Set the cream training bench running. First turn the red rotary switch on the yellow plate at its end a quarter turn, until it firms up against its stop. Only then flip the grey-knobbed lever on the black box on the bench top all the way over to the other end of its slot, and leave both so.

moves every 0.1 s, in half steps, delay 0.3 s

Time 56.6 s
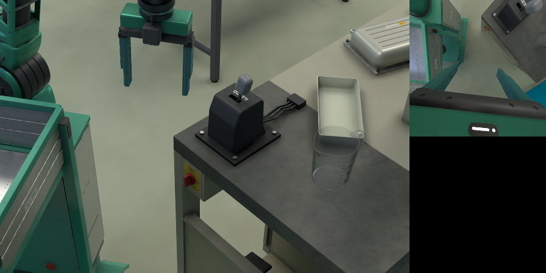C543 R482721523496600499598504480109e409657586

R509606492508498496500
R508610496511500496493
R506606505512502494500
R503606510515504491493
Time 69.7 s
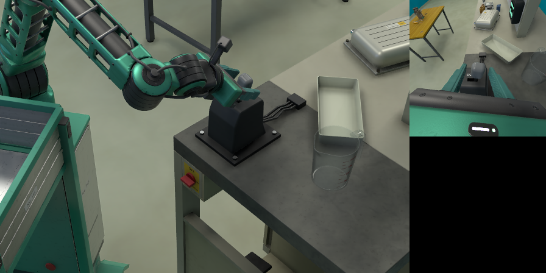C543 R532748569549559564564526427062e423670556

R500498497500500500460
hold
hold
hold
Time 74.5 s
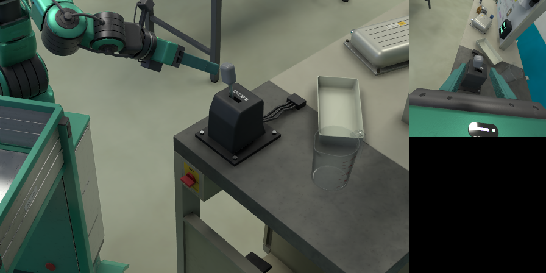C543 R508735569571559539563472428068e394655592

hold
hold
hold
hold
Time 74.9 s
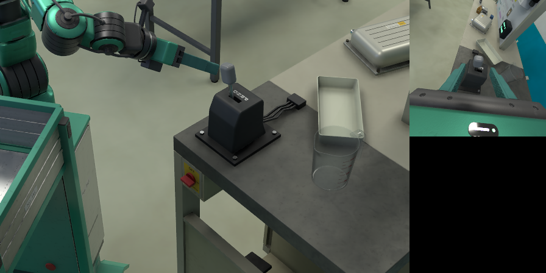C543 R508735569571559539563472428068e394655592

hold
hold
hold
hold
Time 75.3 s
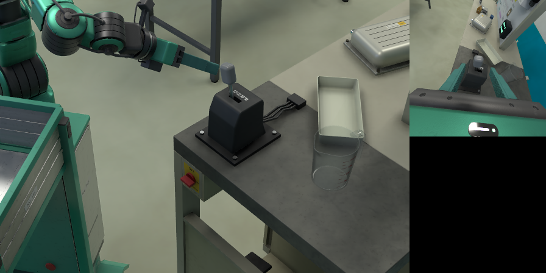C543 R508735569571559539563472428068e394655592

hold
hold
hold
hold
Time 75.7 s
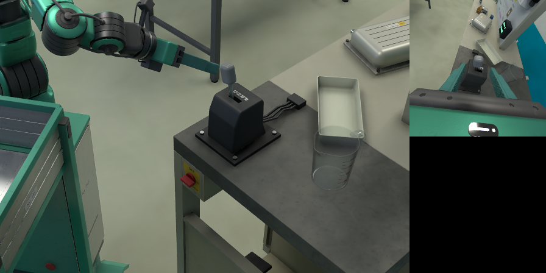C543 R508735569571559539563472428068e394655592

done
